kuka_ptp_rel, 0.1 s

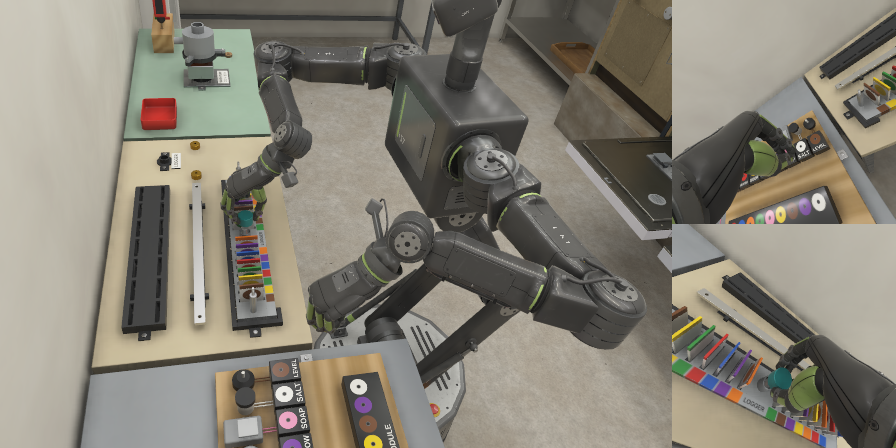R joints 84 26 -95 115 -135 90 -83, 458 -38 98, 0 -1 -100, 100 -8 0, 26, tips 15 25 124, 23 65 126, 6 66 125, -10 43 56, -22 42 51. L joints 74 95 -63 132 -105 67 -140, 382 365 205, 1 0 -100, -100 0 -1, 0, tips 15 -42 124, 24 -50 125, 6 -50 125, -10 -42 60, -22 -40 55. Torso joints 443. Base. Camera 594 897 947, -26 -69 -67, -96 28 9

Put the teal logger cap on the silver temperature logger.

R: PTP_REL {A1 -0.19, A2 -0.20, A3 -0.17, A4 -0.11, A5 -0.25, A6 -0.01, A7 0.17}
R: GRIP(10.5)
L: PTP_REL {A1 -0.03, A2 0.07, A3 -0.05, A4 -0.07, A5 0.04, A6 -0.12, A7 -0.11}
